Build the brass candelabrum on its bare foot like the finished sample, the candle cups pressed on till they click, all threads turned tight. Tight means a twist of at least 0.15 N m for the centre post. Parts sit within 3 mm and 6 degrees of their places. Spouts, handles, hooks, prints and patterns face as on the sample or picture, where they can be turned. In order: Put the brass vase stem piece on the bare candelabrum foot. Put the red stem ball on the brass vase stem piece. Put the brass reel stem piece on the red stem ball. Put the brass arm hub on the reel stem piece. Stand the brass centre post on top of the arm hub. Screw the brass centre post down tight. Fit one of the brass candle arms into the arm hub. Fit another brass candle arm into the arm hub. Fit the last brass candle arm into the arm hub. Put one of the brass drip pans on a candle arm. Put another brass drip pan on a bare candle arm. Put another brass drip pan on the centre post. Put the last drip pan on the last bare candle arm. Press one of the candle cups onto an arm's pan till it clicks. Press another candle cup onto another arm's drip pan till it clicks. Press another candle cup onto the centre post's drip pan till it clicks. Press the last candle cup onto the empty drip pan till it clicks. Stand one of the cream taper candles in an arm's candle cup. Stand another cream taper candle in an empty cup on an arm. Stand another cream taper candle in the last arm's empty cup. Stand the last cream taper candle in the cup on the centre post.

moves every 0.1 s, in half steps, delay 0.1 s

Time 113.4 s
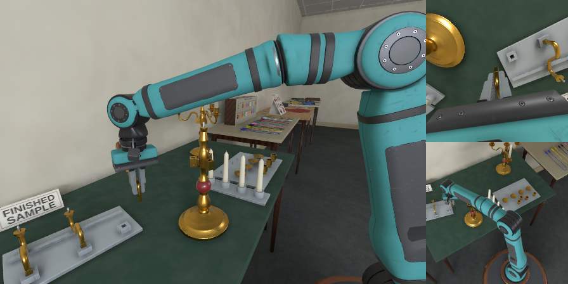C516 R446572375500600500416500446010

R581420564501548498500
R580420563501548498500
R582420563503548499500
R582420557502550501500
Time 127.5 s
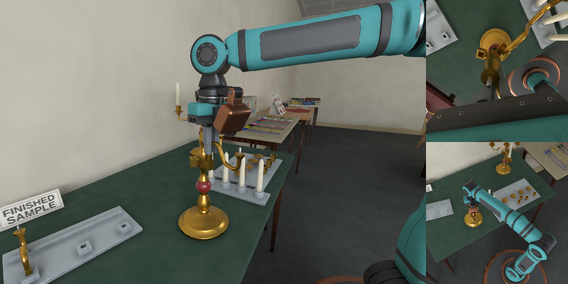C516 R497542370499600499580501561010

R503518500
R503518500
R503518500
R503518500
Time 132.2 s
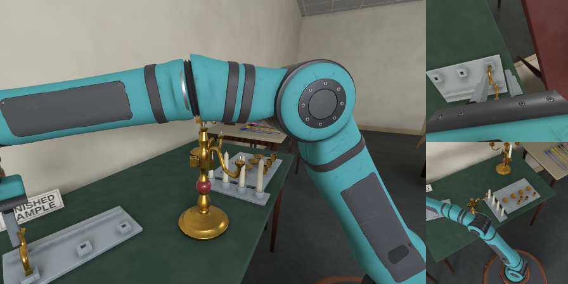C516 R398574322500600500432500427036

hold
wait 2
R510516523
R517536545
R518566549500502500500
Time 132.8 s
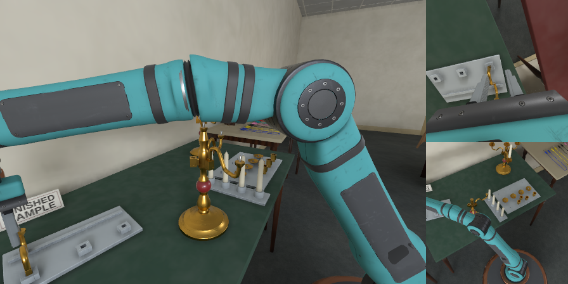C516 R398575322500600500432500426036

R514582536
R508582517
R504564507
R503536503
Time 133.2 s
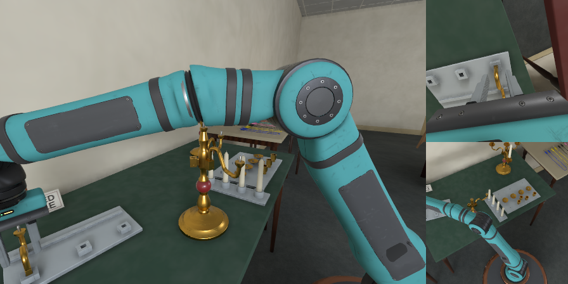C516 R401587328501600500432500427036

R503514500
hold
hold
R501496499500500500464
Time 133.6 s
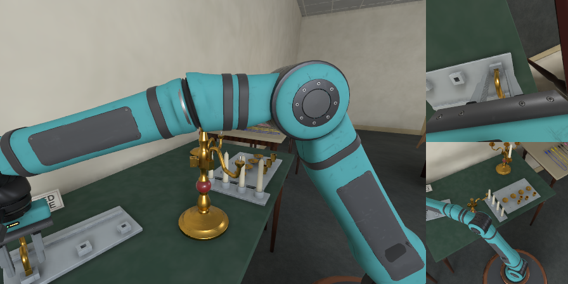C516 R401592329501600500432500427036

hold
hold
hold
hold
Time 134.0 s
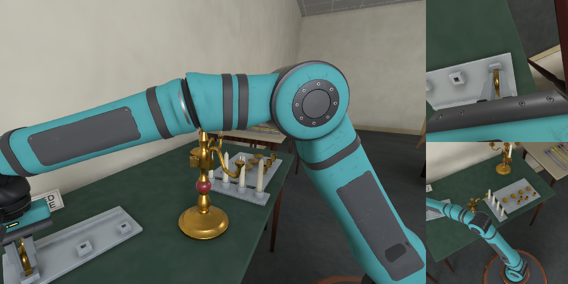C516 R401592329501600500432500427010

hold
R503470500
R507444502500498500500
R528422515500492503500
R554416529500484503500
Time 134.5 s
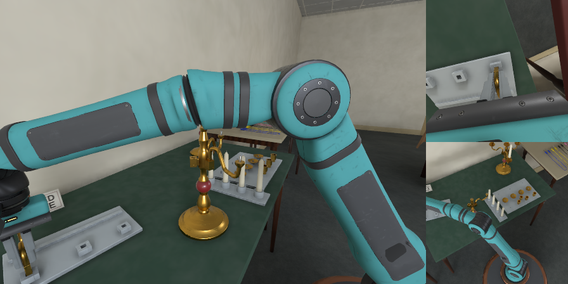C516 R401588329501600500432500427010

R583418546501476501500
R601418558500470500500
R610422563502466499500
R613422565500466500500
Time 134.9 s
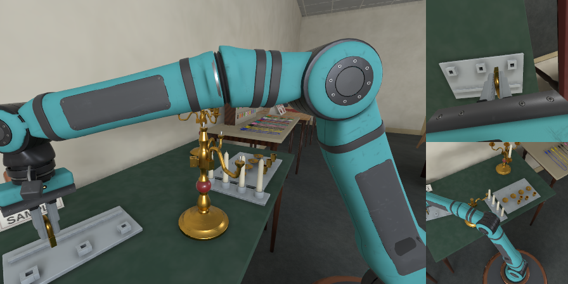C516 R413575336500600500442500418010

R614422563502466499500
R616422566500466500500
R615422566502466499500
R615424565500466500500
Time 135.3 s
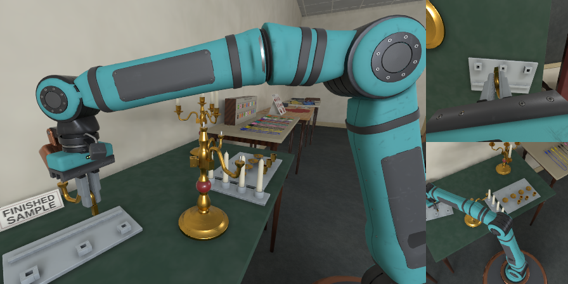C516 R432563347501600500459500409010

R614424565502466499500
R615424565500464500500
R616422563502464501500
R615422564500466500500
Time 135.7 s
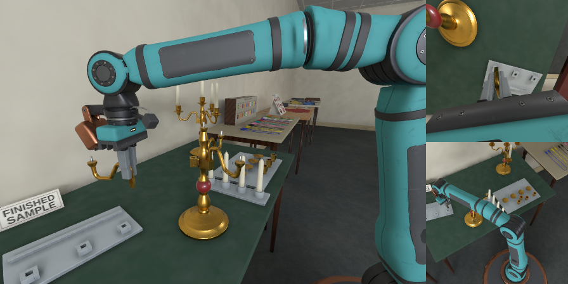C516 R450551358501600500478500402010

R614422563502466500500
R614424564500466500500
R615428565502466500500
R613436561500466500500
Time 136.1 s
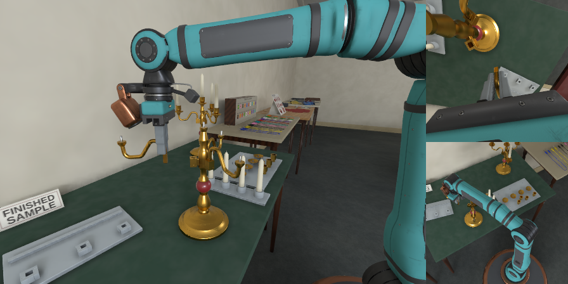C516 R468539368500600500498500400010

R590472548502474500500
R563510531500482500500
R533524515
R515518508
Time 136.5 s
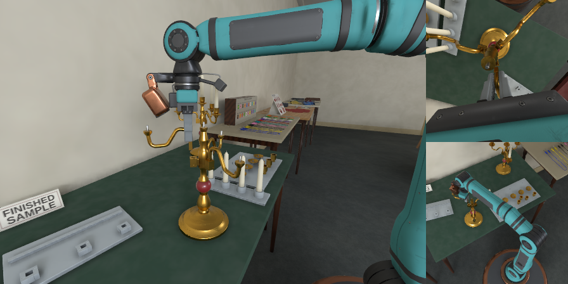C516 R482536376500600500512500401010

hold
hold
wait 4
R502500498
R502504498
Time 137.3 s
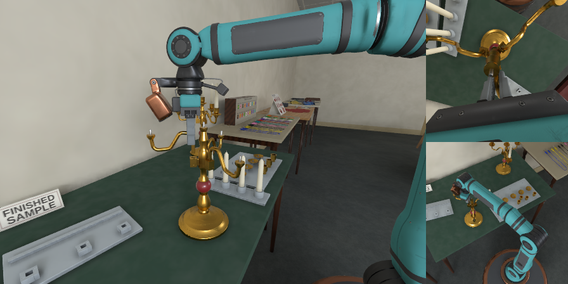C516 R483537376501600500513500401010

R502508498
R502510500
R502510500
R502512500
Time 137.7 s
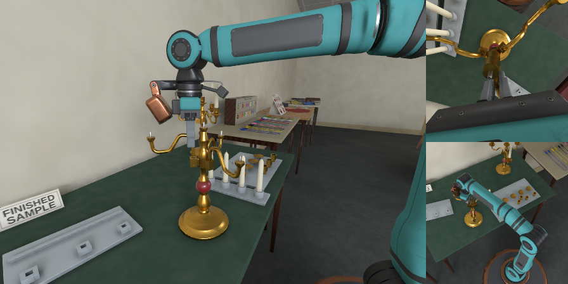C516 R483539376501600500513500401010

R502512498
R502512498
R502512498
R502512500
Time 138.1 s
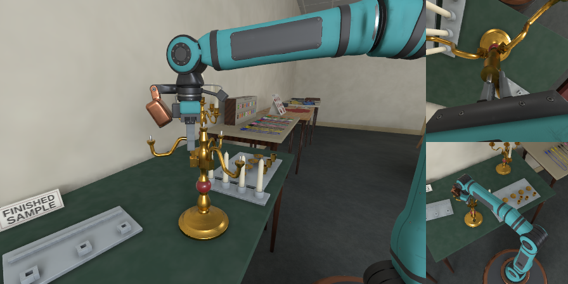C516 R483541376501600500513500401010

R502514500
R502516500
R502518500
R502518500
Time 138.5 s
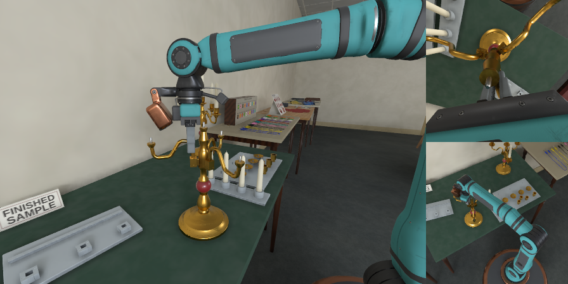C516 R483543376501600500513500401010

R502518500
R502518500
R502516500
hold
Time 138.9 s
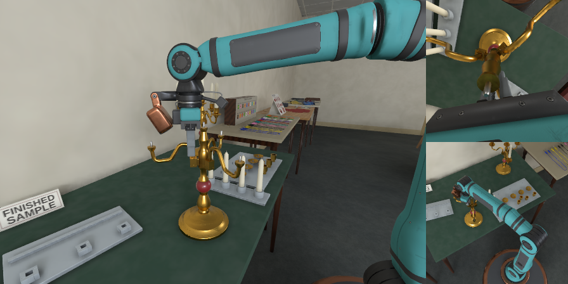C516 R483546376501600500513500401010

hold
R502496500
hold
hold
hold
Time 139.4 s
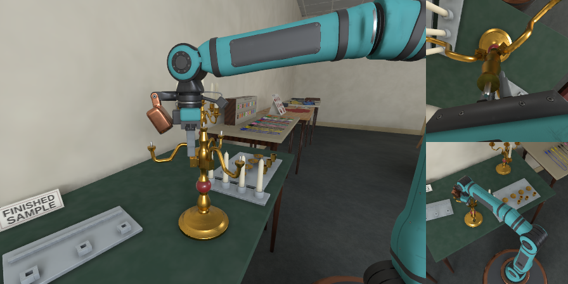C516 R483546376501600500513500401010

hold
hold
R502498500502500502526
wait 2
R502498498500500500500
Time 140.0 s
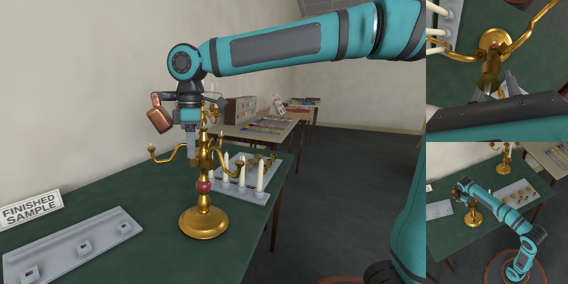C516 R483546376500600501513501401036

hold
hold
hold
R502466500
